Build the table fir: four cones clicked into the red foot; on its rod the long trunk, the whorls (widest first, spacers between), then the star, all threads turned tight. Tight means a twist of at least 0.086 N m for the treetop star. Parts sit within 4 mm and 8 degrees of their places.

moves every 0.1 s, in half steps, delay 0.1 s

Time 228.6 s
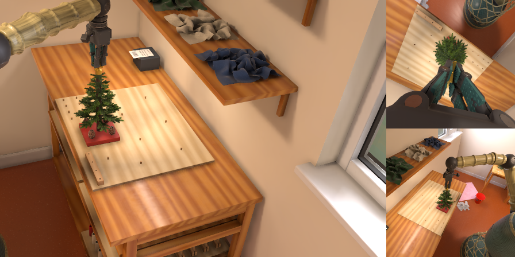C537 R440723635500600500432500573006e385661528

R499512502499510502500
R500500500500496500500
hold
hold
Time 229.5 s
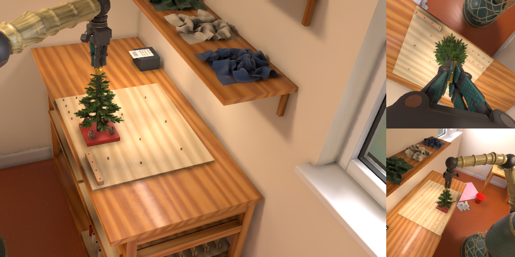C537 R440723636500600500433500574009e385661529

R500500500
hold
hold
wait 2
R500486500500500500530
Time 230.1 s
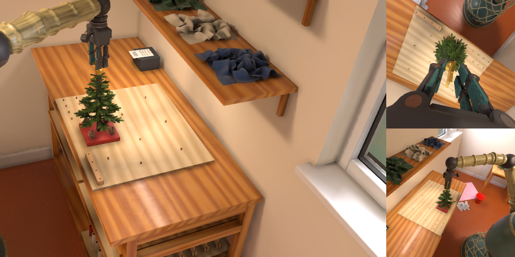C537 R440723636500600500433500574030e385661529

R500468500
R499446502
R497432500500498500500e490490505
R495428493500486500500e493492496
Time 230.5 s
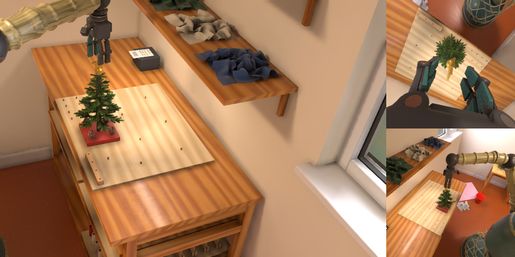C537 R440715635500600500433500574060e383659529

R493436483500474500500e493494486
R487448470500466500500e494496471
R480458459500464500500e494496458
R479470457500466500500e496498454
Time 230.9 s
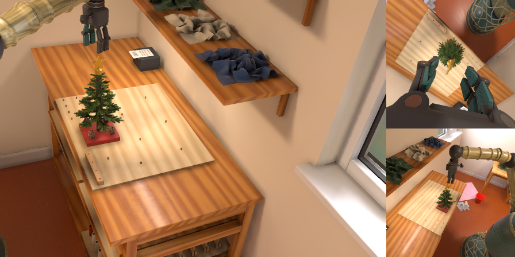C537 R437702631500600501419500559060e381658526

R479480463500470500500e497500458
R487492478499482502500
hold
hold
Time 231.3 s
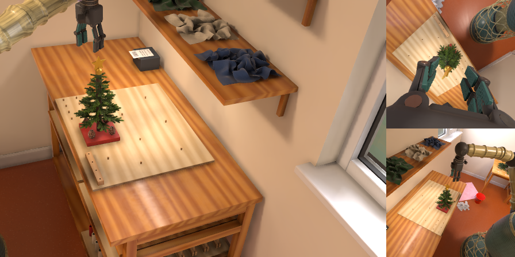C537 R434698624500600501410500543060e381658517

R500500503498500499500
hold
R500500500500500500500
hold
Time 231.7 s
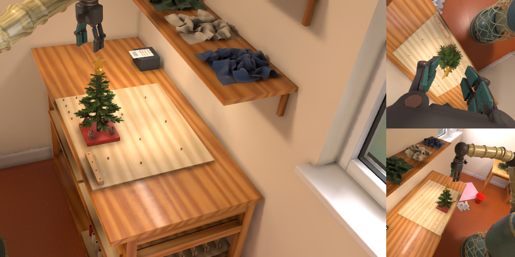C537 R434698624501600500410501543060e381657518

hold
hold
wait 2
R499500502
hold
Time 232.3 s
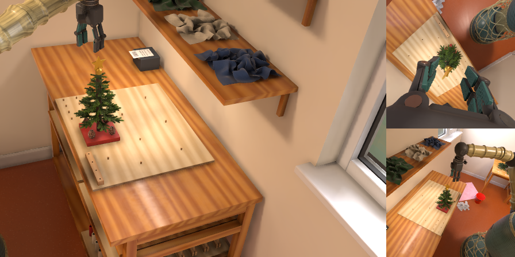C537 R434698624500600500410500543060e381658518

hold
hold
hold
hold
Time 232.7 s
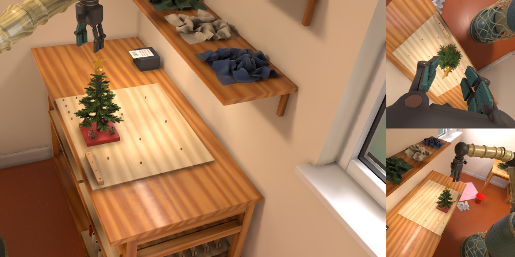C537 R434698624500600500410500543060e381657518

done
